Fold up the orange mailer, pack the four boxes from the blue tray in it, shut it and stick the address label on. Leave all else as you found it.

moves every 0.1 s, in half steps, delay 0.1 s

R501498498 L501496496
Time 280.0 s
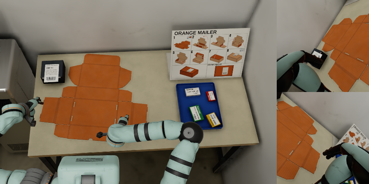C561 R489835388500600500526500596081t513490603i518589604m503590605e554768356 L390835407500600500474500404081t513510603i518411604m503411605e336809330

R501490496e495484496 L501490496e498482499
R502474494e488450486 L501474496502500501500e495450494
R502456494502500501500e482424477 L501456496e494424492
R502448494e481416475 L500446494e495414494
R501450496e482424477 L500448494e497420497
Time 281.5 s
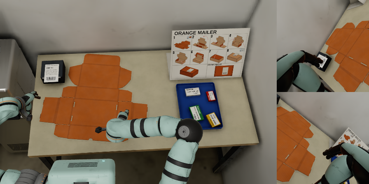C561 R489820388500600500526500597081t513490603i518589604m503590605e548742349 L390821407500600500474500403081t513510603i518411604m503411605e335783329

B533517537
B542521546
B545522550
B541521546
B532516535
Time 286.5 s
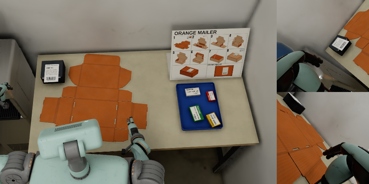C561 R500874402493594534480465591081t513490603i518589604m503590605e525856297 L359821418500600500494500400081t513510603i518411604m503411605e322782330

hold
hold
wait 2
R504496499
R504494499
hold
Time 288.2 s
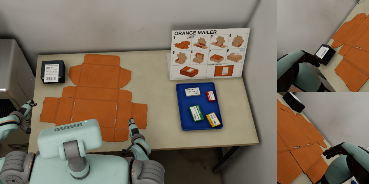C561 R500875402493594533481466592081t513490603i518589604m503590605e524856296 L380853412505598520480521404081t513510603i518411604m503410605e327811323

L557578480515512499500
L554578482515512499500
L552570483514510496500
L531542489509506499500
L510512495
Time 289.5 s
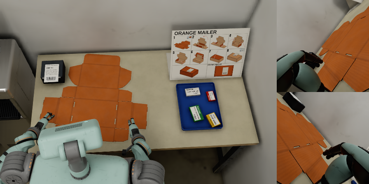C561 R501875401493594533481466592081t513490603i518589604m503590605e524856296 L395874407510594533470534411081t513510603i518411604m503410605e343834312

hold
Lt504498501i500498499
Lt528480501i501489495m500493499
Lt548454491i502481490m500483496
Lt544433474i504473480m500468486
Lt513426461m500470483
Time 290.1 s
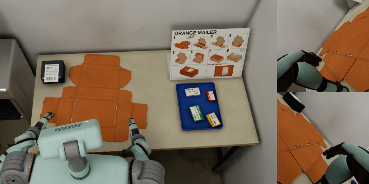C561 R501875401493594533481466592081t513490603i518589604m503590605e524856296 L395874407510594533470534411078t542492604i519401600m503402604e342834312

Lt487444468m500485490
Lm500492493
Lt490490494i500499499m500497497
Lt496503504i495517512m500516511
Lt494516510i493544521m500559516
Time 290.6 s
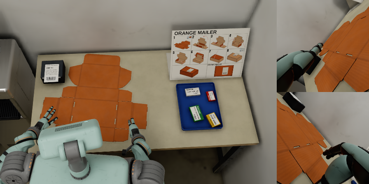C561 R501875401493594533481466592081t513490603i518589604m503590605e524856296 L395874407510594533470534411024t551415564i522384587m503372587e342834312

Lt486528510i494564515m501583489
Lt476536501i498555504m502567464
Lt476533494i500532497m502531464
Lm501507482
Lt492510497m500502494
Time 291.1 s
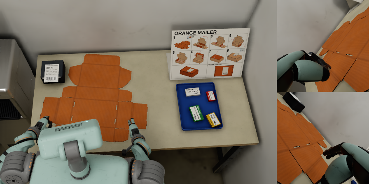C561 R501875401493594533481466592081t513490603i518589604m503590605e524856296 L395874407510594533470534411000t527451572i514456606m505462571e342834312

Lm500500495
Rt504502501i500502499 Lt498502499i500501500
Rt528520501i501508497m500507499 Li500501500m500500498
Rt548546491i503521488m500517496
Rt544567474i504529480m500529488 Lt499500499
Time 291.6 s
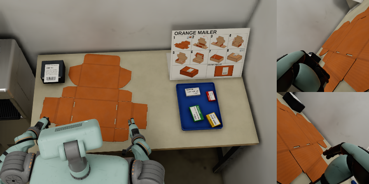C561 R501875401493594533481466592081t522494605i518590604m503591605e524856296 L395874407510594533470534411000t518463568i514459605m505463563e342834312

Rt513574461i504523481m500529484
Rt487556467i502512488m500516490
Rm500508493
Rt492510494i499500500m500502498
Rt496497503i495483513m500483510
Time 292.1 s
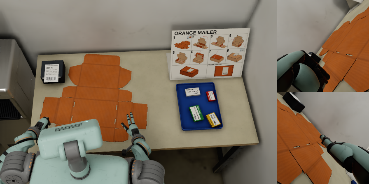C561 R501875401493594533481466592026t553582565i522617585m503625590e524856296 L395874407510594533470534411000t517463567i514459605m505463563e342834312

Rt494484510i492457522m500443514
Rt485472510i494435517m501418487
Rt476464502i498444504m502435465
Rt476468497m502469465
Rt483478494i501489498
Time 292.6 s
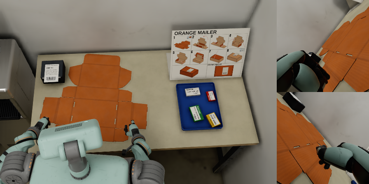C561 R501875401493594533481466592000t536559574i514553608m504544584e524856296 L395874407510594533470534411000t517463567i514459605m505463563e342834312

Rt492491496i500499500m500498494
Rt494496496i499504501m500500495
R500510500t496498498 L503522499
R500532500t498499498e522496497 L504566499
R501548498i500501500e530494497 L506578500
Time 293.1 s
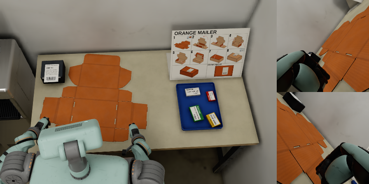C561 R501876401493594533481466592000t519537570i514540605m505537563e524856296 L395876407510594533470534411000t517463567i514459605m505463563e343835312

R503552499i500501500e518496497 L504552499
R502546501i500501500e505498497 L507522498
R500534500t499501499e503500499 L513502498
R496518499i500501500e500502500 L523494499
R489502501i500501500e497502503 L534496498
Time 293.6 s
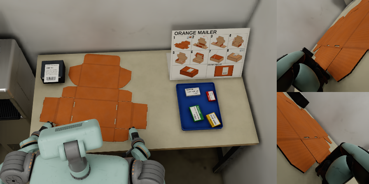C561 R501889401493594534481466592000t518536569i515538604m505537563e529855295 L397889407510594533470534411000t517463567i514459605m505463563e349840311

R498498499i499503501e506500502 L540496498
R521498498e527494500 L547496498
R534498498i499505502e539492498 L556496497
R540500498i500503501e542490499 L558498497
R543500497i499504501e543488497 L554498496
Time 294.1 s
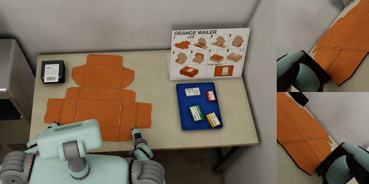C561 R506889401494594534481466592000t517537568i515538604m505537563e534854295 L406888407509594533470534411000t517463567i515462604m505463563e356846310

R545500497e545484497 L552498495i499496501
R545500497e545482497 L549498497i499496501
R547500498i499504501e545480497 L547498498
R543498497i499504501e540482498 L530496499
R534496498e530484499 L502494501
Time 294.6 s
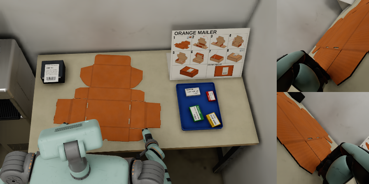C561 R518889400493594534481466592000t517537568i514543605m505537563e547849295 L418888406510594533470534411000t517463567i514460604m505463563e366851310

R521486498i500500501e520488498 L487486500
R507472498i501497499e513492498 L490474499i500502499
R500464500i501496499e509496499 L496466499i501503499
R500462500i501496499e506496500 L500462500
R500470500i500499500e504496499 L502470501i500502500
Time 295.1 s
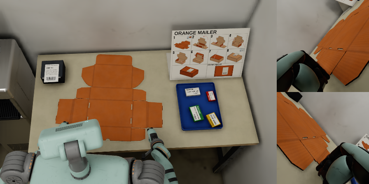C561 R523884400493594533481466592000t517537568i515541605m505537563e552846294 L418883406510594532470534411000t517463567i515460604m505463563e365851311

Re502498501 L500484500
Li500499500
L500498500
hold
hold
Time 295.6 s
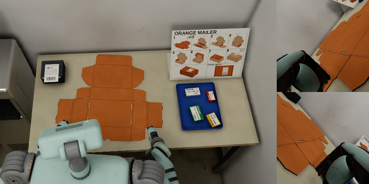C561 R524881400493594533481466592000t517537568i515540605m505537563e553846294 L418880406510594533470534411000t517463567i515462604m505463563e364851311

Li499500500
R498498499
Li500499500
Li500498501
Li500499500
hold
R499500502 L500502500i500499500
R496520513500496500500 L499522497500496500500
R493542521500494500500 L497542495500494500500i499496501
R497540516500496500500 L499540497500496500500
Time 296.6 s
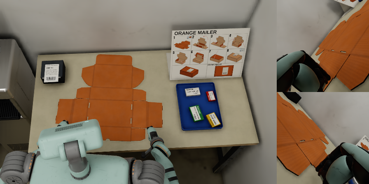C561 R523883401492594533480466592000t517537568i515540605m505537563e553846296 L418882406510594533471534410000t517463567i515462604m505463563e365851310

R498528506 L501528498500498500500
R494514500 L507514498i500499501
R486506498 L513504500
R481506500 L515500500i500499500
R483504501499500502500 L516500501499500497500
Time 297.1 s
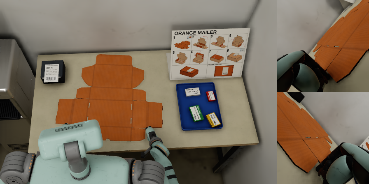C561 R521889403492594534478465591000t517537568i514541605m505537563e552848298 L419889405509594533473534410000t517463567i515460604m505463563e369852308

R489496501496500511500 L512492502495500488500i500499500
R489484501493498523500 L512480502493500477500i499497501
R487470502492498531500 L515468500491502468500i499496502
R481462500492500537500 L519460500491502463500
R473460500492498537500 L525460500491502463500i499496502
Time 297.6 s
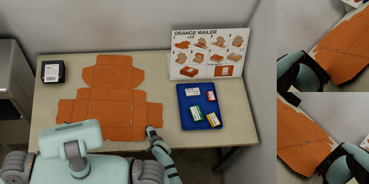C561 R520886404480593530483466593000t517537568i515538604m505537563e557846300 L420885406522593529478533408000t517463567i515462603m505463563e366851310

R466464500492494533500i500503501 L532464500490506465500
R469468505492488525500 L530468503491510474500
R469466505493484521500i500501500 L530466503493516481500i500501500
R461472502496482511500 L537474501495518488500
R453482502499480504500 L546482500499518496500
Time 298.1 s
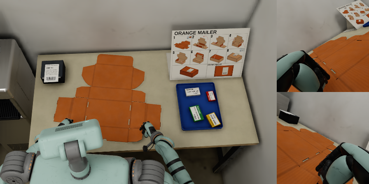C561 R512876404453586521485469594000t517537568i515541605m505537563e568840307 L428876406547586519480531407000t517463567i514460605m505463563e358849318

R447492502499482502500 L553492498500518500500
R445500501500482500500 L553502498500520500500
R447510502500480500500i500499500 L551510499500522500500
R451516503500478500500 L548516501500522500500
R451526501500482500500 L548528501500516500500
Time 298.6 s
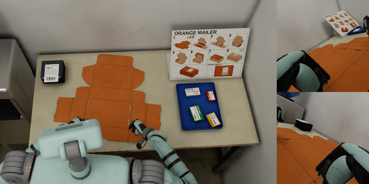C561 R498876404449585512469469590000t517537568i515541605m505537563e568841318 L443875405551585509464531412000t517463567i515460604m505463563e359850330

R451534501500488500500 L547536498499510497500
R463538499 L537538497500506500500
R478536497 L522536497
R488522498 L509522497
R496504499 L503504499
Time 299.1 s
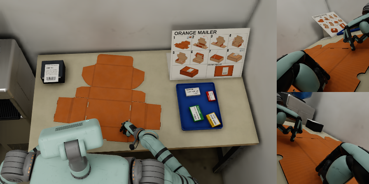C561 R487886405448585507460469586000t517537568i515540605m505537563e563846325 L454885405552585504456531416000t517463567i515460604m505463563e365853336

R503470499500504500500 L496470499501496498500
R508440496500508500500e495504475 L492440498501492498500
R512432495e504498482 L489432496
R516434501503502499500 L483432501501498503500
R530434524504506493500 L471432526504494508500
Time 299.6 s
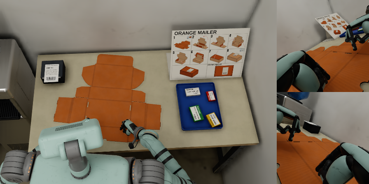C561 R488877404449585508463469588000t517537568i515540605m505537563e563846322 L452876405552585506459531414000t517463567i515460604m505463563e365854334

R545436550509512486500 L456436553508488515500
R553456569510516480500 L448458572510484520500
R557480579509516480500 L445482581510484520500
R560494582508518482500 L444494585509482518500
R559500584508518482500 L446498586509482518500
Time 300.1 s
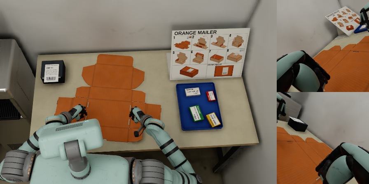C561 R501865419462590519468468589000t517537568i515540605m505537563e566843330 L440864421539591517464532412000t517463567i515460604m505463563e363851344

R557500583508518482500 L446500586508482519500
R557502583509518480500 L445502587508482519500
R555508585509516480500 L447508588509484518500
R551520585508514482500 L452518585509486518500
R539540582505510485500 L464540581507490517500
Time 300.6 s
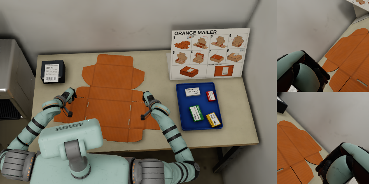C561 R518866443482594530477466591000t517537568i515540605m505537563e564842344 L425865446520594528473533410000t517463567i515460604m505463563e364848356

R526554569504506487500 L477554572507496513500
R513538540503502490500 L489538541
R503512511 L497512510501500503500
hold
hold
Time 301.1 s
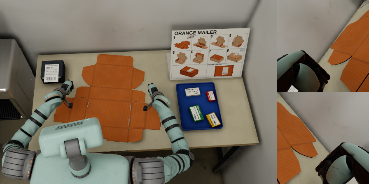C561 R524876459492594533478466592000t517537568i515540605m505537563e559842354 L419875461510594532473534410000t517463567i515460604m505463563e367846364

hold
hold
R498500499 L500500500
hold
L499498497
